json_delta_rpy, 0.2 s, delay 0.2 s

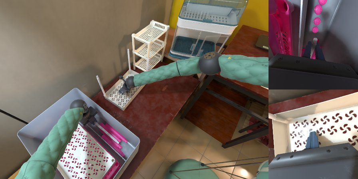R 945 199 18, 40 36 -84, 48 -86 -14, 0. L 771 480 84, -11 -10 -99, 36 -93 6, 15. Base. Camera 350 377 904, 51 -27 -82, -50 -86 -3

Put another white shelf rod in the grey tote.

{"right": {"position": {"x": 0.7, "y": 0.2, "z": -1.1}}, "left": {"position": {"x": 2.0, "y": 0.3, "z": -11.5}, "rotation": {"roll": 0.5, "pitch": -1.1, "yaw": 0.1}, "grip": 0.11}}
